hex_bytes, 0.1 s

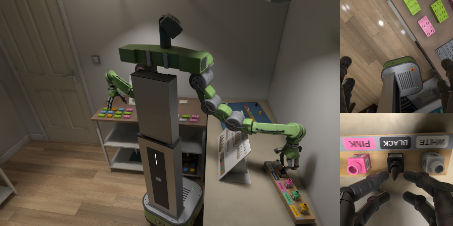R 632 939 850, 8 100 -2, -2 2 100, 20, tips 18 -18 146, 18 18 147, -18 17 146, -18 -18 147. L -484 846 1496, 0 100 0, 74 0 67, 126, tips 18 74 147, 18 -74 147, -18 -74 147, -18 74 147. Base. Camera 1061, -3 54 84, 100 5 0

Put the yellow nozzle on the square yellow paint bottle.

7F5835745800800800D5A8007E78008008148008008177FF8007E7804800800800800800800000800800800800800800800800800800800800800800800
